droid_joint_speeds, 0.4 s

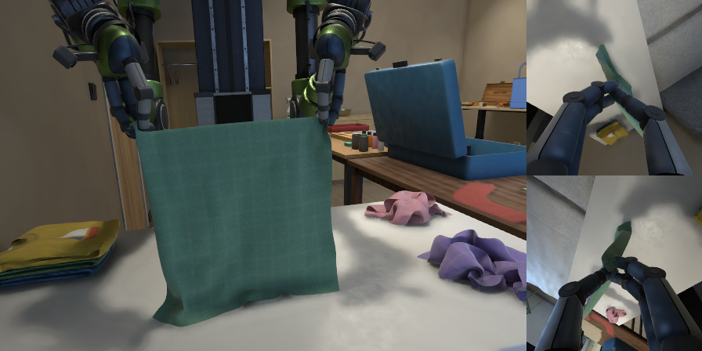R joints -1 6 126 37 -85 151, 529 -117 1109, 19 25 -95, -70 -65 -30, 0, tips 0 -5 143, 12 4 146, -12 -2 144. L joints 6 -5 138 29 -83 160, 476 180 1109, 23 -19 -95, 87 -40 29, 0, tips 0 4 145, 12 -4 147, -12 -5 147. Torso joints 727. Base. Camera 1055 51 1149, -97 3 -24, 4 100 -4

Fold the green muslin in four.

[0.04, -0.27, 0.20, -0.02, -0.13, 0.04, 1.00, 0.000, 0.000, 0.000, 0.000, 0.000, 0.000, 0.000, 0.000, 0.000, 0.11, -0.14, 0.01, 0.30, -0.33, -0.03, 1.00, 0.000, 0.000, 0.000, 0.000, 0.000, 0.000, 0.000, 0.000, 0.000, 0.000, 0.000, 0.000, 0.000]
